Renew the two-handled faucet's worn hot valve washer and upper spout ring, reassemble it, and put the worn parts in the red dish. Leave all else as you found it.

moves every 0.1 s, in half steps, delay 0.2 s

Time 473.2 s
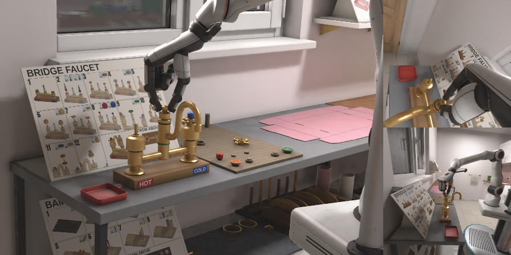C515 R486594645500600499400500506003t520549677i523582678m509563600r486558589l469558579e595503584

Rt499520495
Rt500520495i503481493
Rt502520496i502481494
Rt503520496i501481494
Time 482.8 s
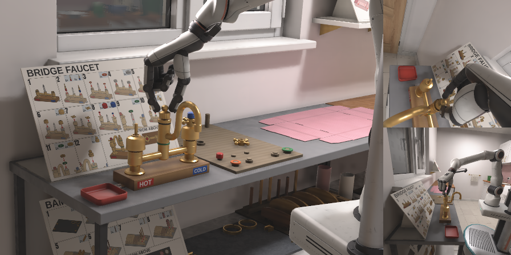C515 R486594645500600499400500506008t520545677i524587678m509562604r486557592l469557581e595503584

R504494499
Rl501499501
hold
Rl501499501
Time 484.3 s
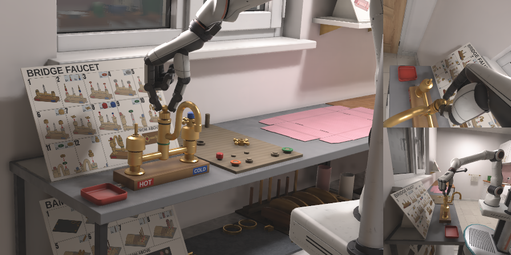C515 R486593645500600499400500506003t521549677i522583678m509562601r486557590l470556581e595503583

Rm500500496r500501496l500501497
Rm500500496r500501496l500501497
Rm500500496r499501496l500501497
Rm500500496r499501496l500501497
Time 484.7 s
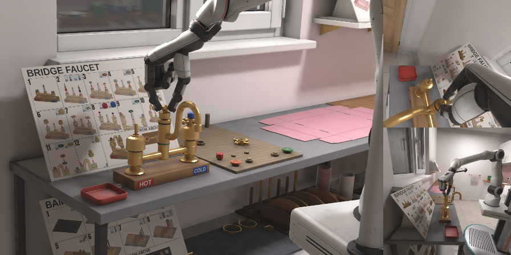C515 R486593645500600499400500506004t521549677i522583678m509563596r486558585l470558576e595502583

Rm500501496r500501497
hold
Rm500501498r500502499
hold
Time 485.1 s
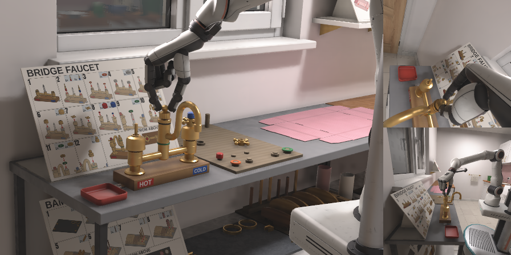C515 R486593645500600499400500506004t521549677i522583678m509564590r486559580l469559573e595502583

hold
Rt501506498i501494498m500500501r500499501l500500501
Rt500497500i500503500m500499503r500499502l500499502
Rt500495500i500505500m500499504r500499503l501499503
Rm500500504r500499503l501499503
Rm500500503r500499503
Rm500500503r500500503l500500502
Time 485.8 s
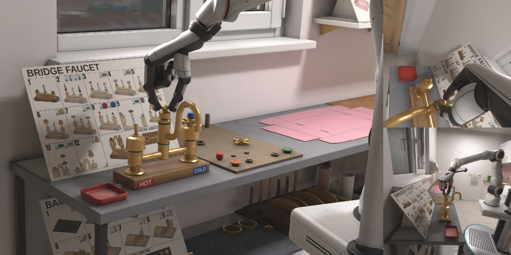C515 R486593644500600499400500506009t521545676i523587678m509564593r486559582l469558575e595502583

Rr500500502
Rt500503500i500496500m500500502r500500502l501500502
R503498500t501508499i501491499
Rt501512498i501488498m500500502
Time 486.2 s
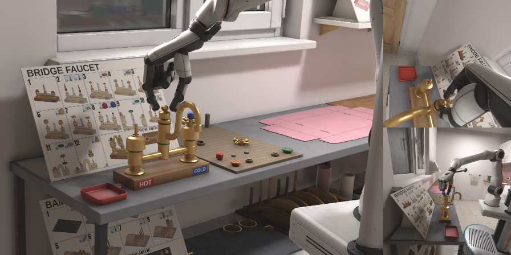C515 R486593644500600499400500506011t521544676i522589678m509564596r486559586l469558577e595502583

Rt498511498i501490498r500500501
Ri502491497l500500501
Rt497510498i503491497
Rt496510498i504491497
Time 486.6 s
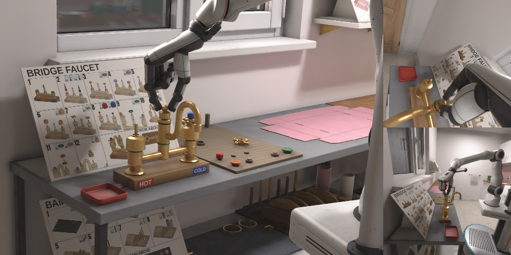C515 R486593644500600499400500506004t521549677i523583678m509564598r486559587l470558579e595502583

Rt496511497i505490497
Rt496512497i505489497
Rt497512498i504488497
Rt497512498i502488497m499500501r500500501
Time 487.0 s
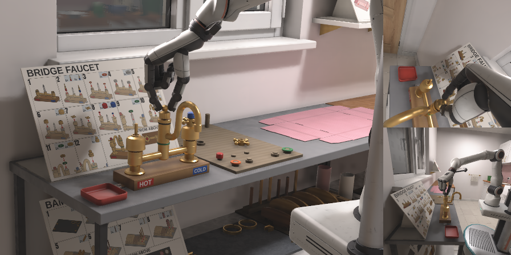C515 R486593644500600499400500506002t517550677i527583678m509564598r486559588l469558579e595502583

Rt499512498i501488497
Rt496503500i502497500
Rt495500500i504500500
Rt495498500i504502499
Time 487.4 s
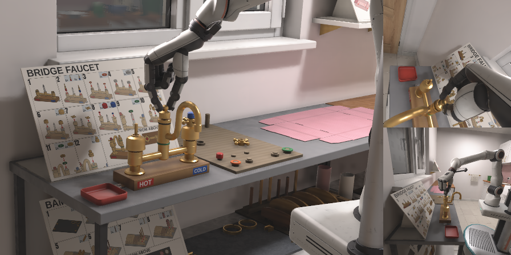C515 R486593644500600499400500506000t510554676i534579678m509564599r486559588l469558579e595502583

Rt499496500i501504499
Rt505492500i495507500
Rt512491500i489508500
Rt513493500i487505500
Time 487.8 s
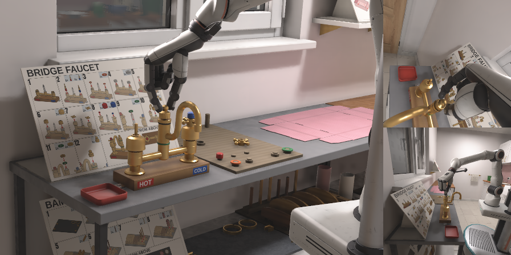C515 R486593645500600499400500506000t506552677i537581677m508564599r486559588l469558579e595503584

Rt510498500i491501500
Rt505505499i496495499
Rt502510498i499490498
Rt501511498i501489498
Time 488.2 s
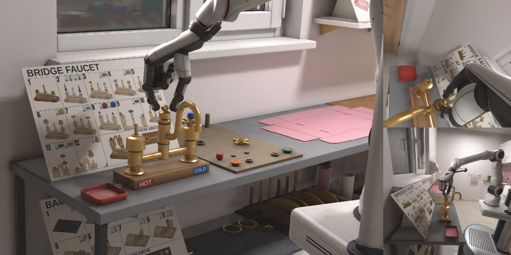C515 R486593645500600499400500506009t520545677i523587678m508564599r486559588l469558579e595502583

Rt499510498i502491498
Rt498509498
Rt497510498i503491498
Rt496511498i504490498
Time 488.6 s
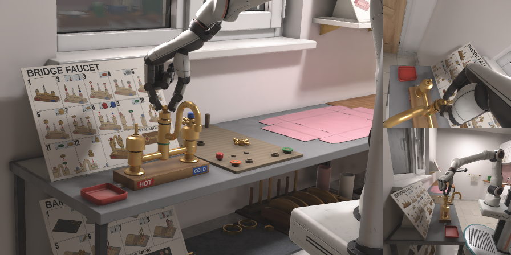C515 R486593645500600499400500506004t521549676i523583678m508564599r486559588l469558579e595502583

Rt495512498i505490498
Rt496512498i505489497
Rt497513498i504488497
Rt499512498
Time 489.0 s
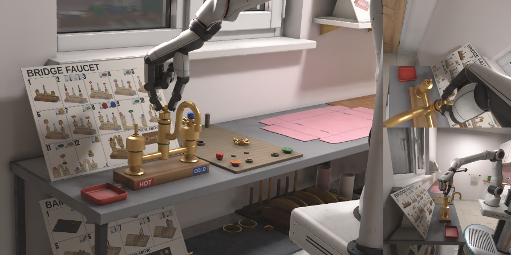C515 R486593644500600499400500506001t515551677i529582679m508564599r486559588l469558579e595502583

Rt500511498i500489497
Rt496501499i503499499
Rt494498500i504502500
Rt496496500i503503500
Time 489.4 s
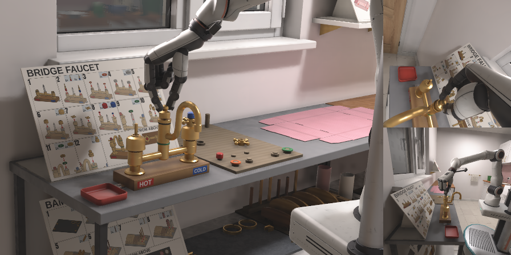C515 R486593644500600499400500506000t509555677i535578678m508564599r486559588l469558579e595502583

Rt502493500i498506500
Rt509492500i491507500
Rt514493500i487507500
Rt512496500i489503500
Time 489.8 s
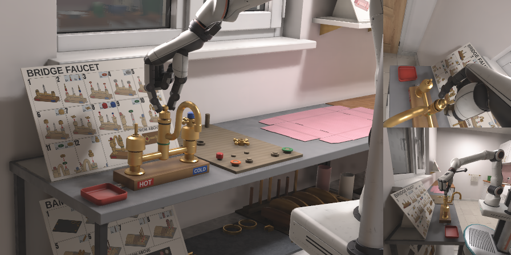C515 R486593644500600499400500506002t507550677i536583678m508564599r486559588l469558579e595503584

Rt507502499i494497499
Rt503508498i498492498
Rt502511498i501489498
Rt499510498i501490498
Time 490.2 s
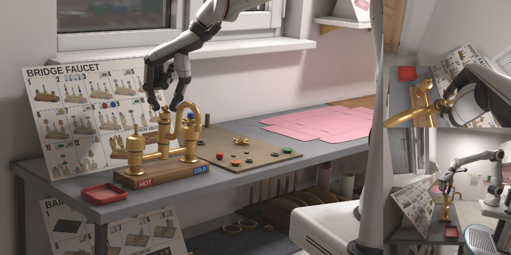C515 R486593644500600499400500506007t521547676i523585678m508564599r486559588l469558579e595502583

Ri502491498
Rt497510498i503491497
Rt496510498i504491497
Rt496511498i505490497
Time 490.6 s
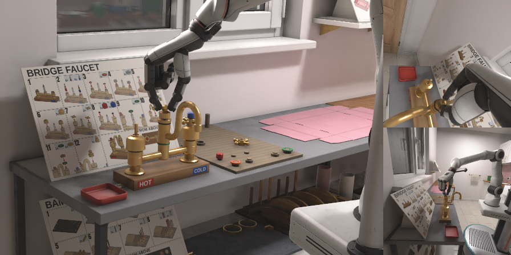C515 R486593644500600499400500506004t520549676i523583678m508564599r486559588l469558579e595502583

Rt496512498i505489497
Rt497512498i504488497
Rt498512498i502488497
Rt500512498i501488497
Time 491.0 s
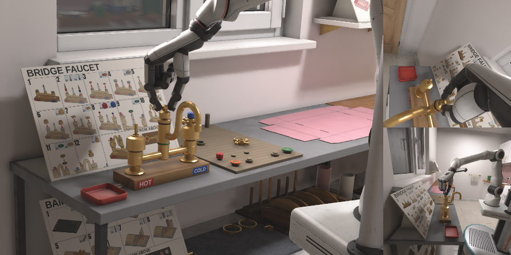C515 R486593644500600499400500506000t513552677i531581678m508564599r486559588l469558579e595502583

Rt496502500i502498500
Rt495498500i504501500
Rt496497500
Rt500494500i500504499
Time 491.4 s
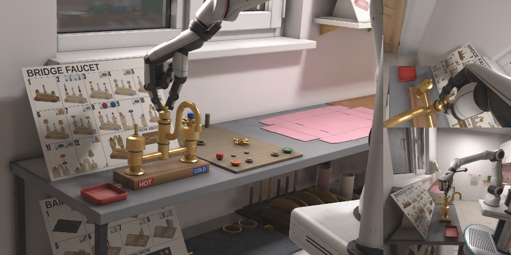C515 R486593644500600499400500506000t508556676i535578678m508564599r486559588l469558579e595502583

Rt507492500i494507500
Rt512492500i488508500
Rt513494500i488505500
Rt509500500i492500500
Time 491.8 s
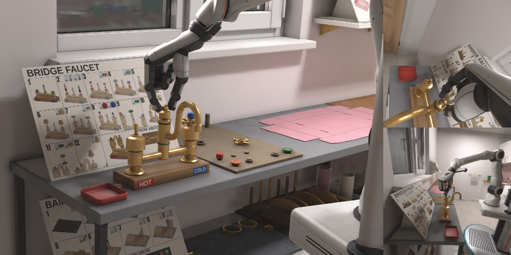C515 R486593644500600499400500506005t510548677i533585678m508564599r486559588l469558579e595503584

Rt504506499i497494499
Rt502511498i500489498
Rt499511498i501489498
hold
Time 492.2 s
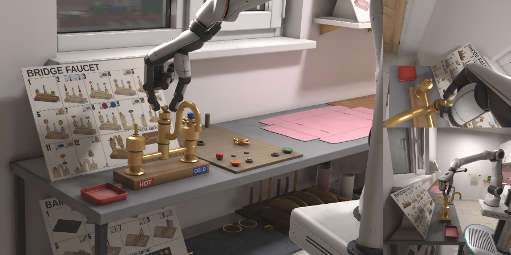C515 R486593645500600499400500506005t521548676i523584678m508564599r486559588l469558579e595502583

Rt498510498i503491498
Rt497510498i504491497
Rt496511498i505490497
Rt496512498i504489497
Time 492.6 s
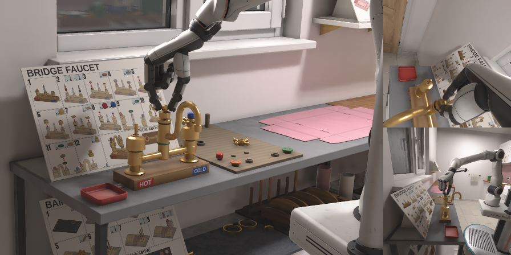C515 R486593644500600499400500506004t519549677i524583678m508564599r486559588l469558579e595502583

Rt497512498i504489497
Rt498513498i503488497
Rt499512498i502488497
Rt496503499i503497499
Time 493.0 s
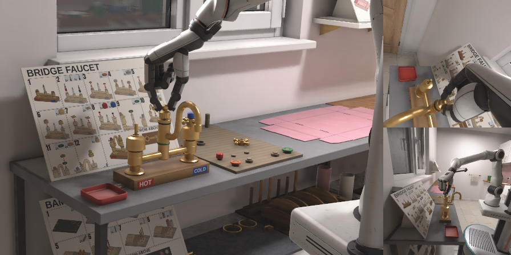C515 R486593644500600499400500506000t513552677i532581678m508564599r486559588l469558579e595502583

Rt495500499i503499499
Rt495498500i504501500
Rt498496500i502503500
Rt504493500i496506500
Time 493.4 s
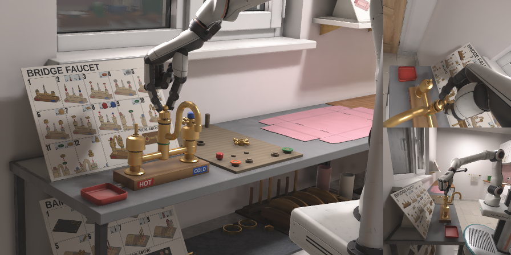C515 R486593644500600499400500506000t506555676i537579678m508564599r486559588l469558579e595503583

Rt511492500i490508500
Rt514493500i487506500
Rt511497500i490502500
Rt506503499i495496499
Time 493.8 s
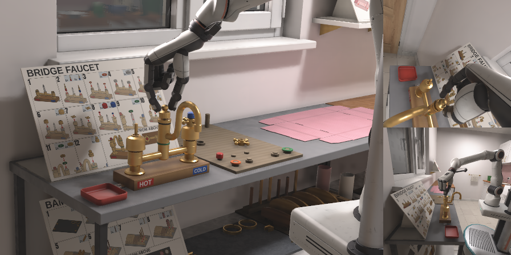C515 R486593645500600499400500506007t513547677i530586678m508564599r486559588l469558579e595503584

Rt502509498i499491498
Rt501512498i500489498
Rt498510498i501490498
Ri502491498
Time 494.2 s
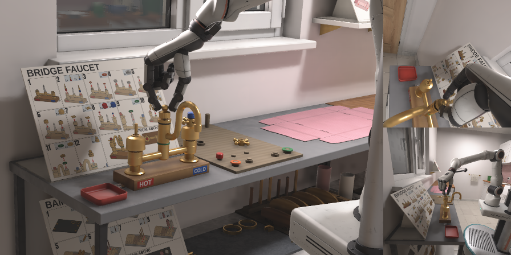C515 R486593645500600499400500506005t521548676i523584677m508564599r486559588l469558579e595502583

Rt497510498i503491497
Rt496511498i504490497
Rt495512498i505490497
Rt495512497i505489497
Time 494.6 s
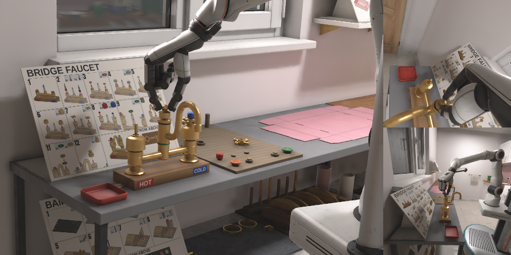C515 R486593644500600499400500506004t519549677i524583678m508564599r486559588l469558579e595502583

Rt497513498i504488497
Rt499512498i503488497
Rt500512498i501488497
Rt496501500i503498500
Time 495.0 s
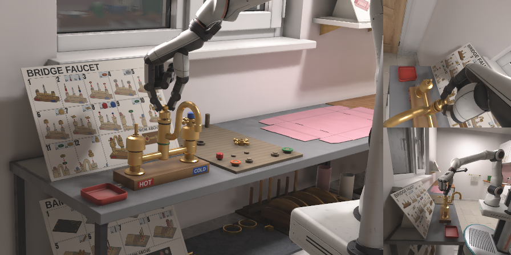C515 R486593644500600499400500506000t512553676i531581678m508564599r486559588l469558579e595502583

Rt495498500i504501500
Rt496496500i503502499
Rt501494500i499505499
Rt507492500i492507500
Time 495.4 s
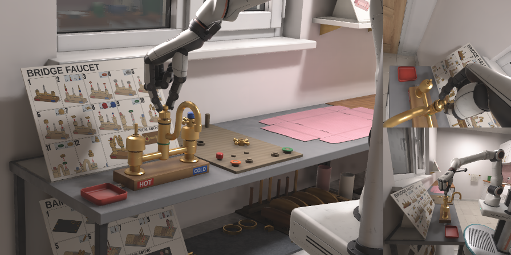C515 R486593644500600499400500506000t506554677i538579678m508564599r486559588l469558579e595503584

Rt513492500i487508500
Rt513495500i488505500
Rt508501500i493499500
Rt504507499i498492499
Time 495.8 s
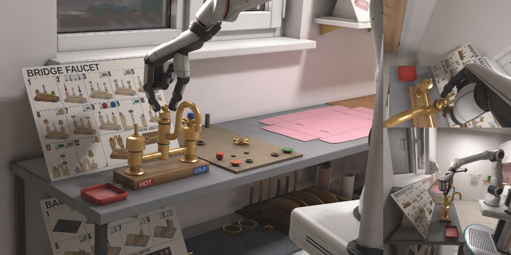C515 R486593645500600499400500506009t516545677i527587678m508564599r486559588l469558579e595503583

Rt502511498i501488498
Rt499510498i501489498
Ri502491498
Rt498510498
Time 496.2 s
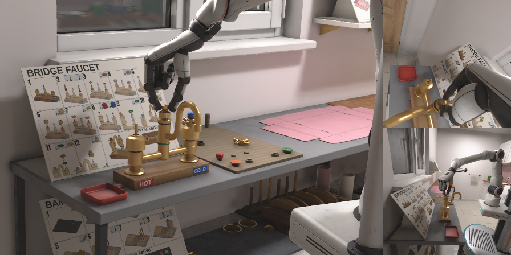C515 R486593645500600499400500506005t521548676i523584678m508564599r486559588l469558579e595502584

Rt497511497i504491497
Rt496511498i505490497
Rt496512498i505489497
Rt497513498i504488497
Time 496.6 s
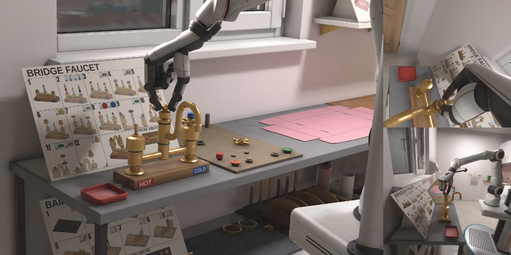C515 R486593644500600499400500506003t519549677i525583678m508564599r486559588l469558579e595502583

Rt498513498i503488497
Rt499512498i501488497
Rt496503499i502497499
Rt495499500i503500500
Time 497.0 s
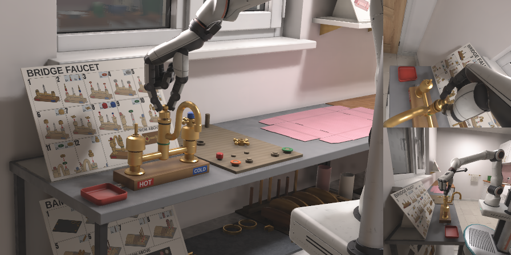C515 R486593644500600499400500506000t511554677i534579678m508564599r486559588l469558579e595502583

Rt495498500i504501500
Rt499496500i501503500
Rt505493500i495506500
Rt512492500i489508500
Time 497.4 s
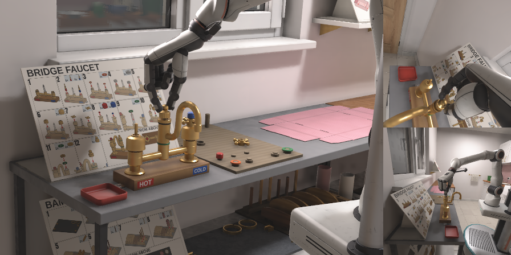C515 R486593644500600499400500506000t505554677i537579678m508564599r486559588l469558579e595503583

Rt514493500i487506500
Rt510498499i491501499
Rt505504499i496495499
Rt502510498i500490498
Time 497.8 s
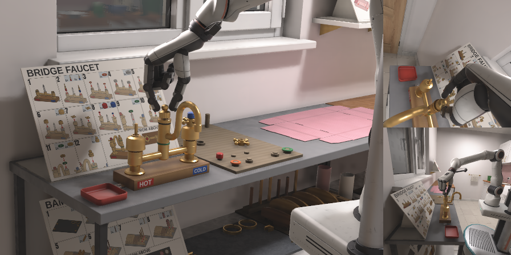C515 R486593644500600499400500506010t519545677i525588678m508564599r486559588l469558579e595502583

Rt501511498i501489498
Rt499510499
Rt498510498i502491497
Rt497510498i504491497
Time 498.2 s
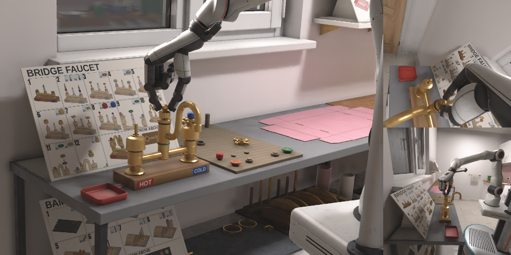C515 R486593644500600499400500506004t521548677i523583678m508564599r486559588l469558579e595502583

Rt496511497i505490497
Rt496512497i505489497
Rt496512498i504488497
Rt497512498i503488497
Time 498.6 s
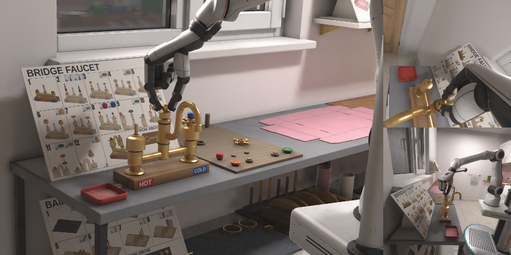C515 R486593644500600499400500506002t516550676i527583678m508564599r486559588l469558579e595502583

Rt499512498i502488497
hold
Rt496500500i503498499
Rt494498500i504501499
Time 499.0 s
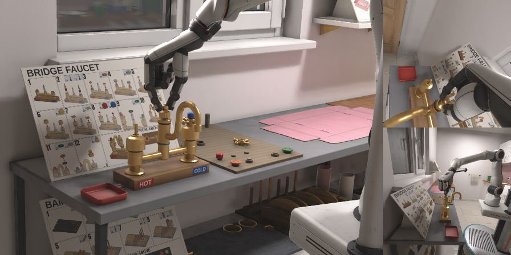C515 R486593644500600499400500506000t510555676i534579678m508564599r486559588l469558579e595502583

Rt496497501i503502500
Rt502494500i497505500
Rt510492500i491508500
Rt514492500i487507500
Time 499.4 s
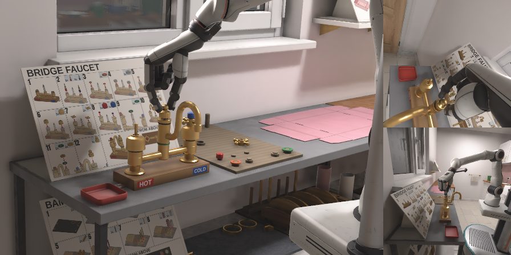C515 R486593644500600499400500506000t505552677i537581678m508564599r486559588l469558579e595503584

Rt512496500i489503500
Rt507502499i494497499
Rt503508499i499492499
Rt502511498i501489498
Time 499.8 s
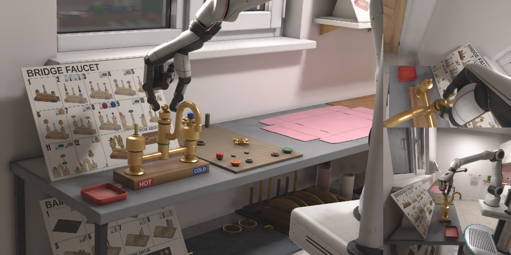C515 R486593644500600499400500506008t520546676i523587677m508564599r486559588l469558579e595502583

Rt499510498i501490498
Rt498510498i502491498
Rt497510498i503491498
Rt496511497i504490497
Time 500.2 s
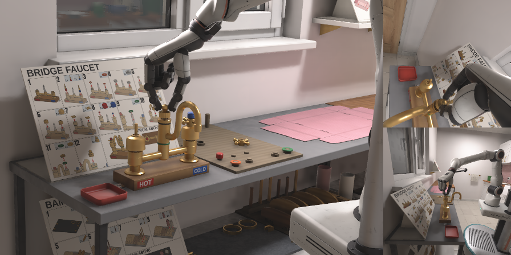C515 R486593644500600499400500506004t520548677i523583678m508564599r486559588l469558579e595502583

Rt496511497i504490497
Rt496512498i504489497
Rt497513498i504488497
Rt498513498i503488497
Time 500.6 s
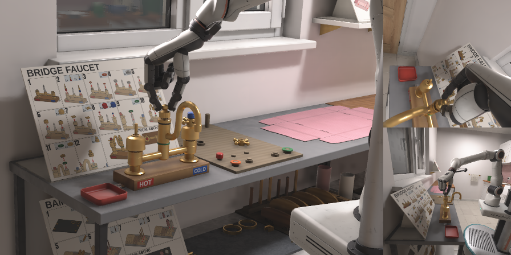C515 R486593644500600499400500506001t514551677i529582678m508564599r486559588l469558579e595502583

hold
Rt497501500i503497499
Rt495498500i504500499
Rt495497500i504501499
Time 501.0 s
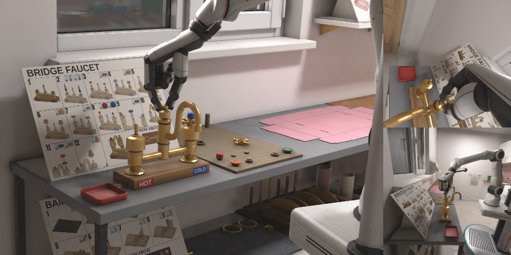C515 R486593645500600499400500506000t508556676i534579678m508564599r486559588l469558579e595502583

Rt500495500i500504500
Rt507492500i494507500
Rt513492500i488507500
Rt513494500i487505500
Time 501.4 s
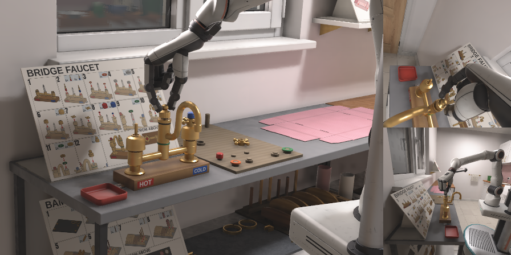C515 R486593644500600499400500506002t507550676i535583678m508564599r486559588l469558579e595503584

Rt509499500i492500500
Rt504506499i497494499
Rt502511498i500489498
Rt499511498i501489498
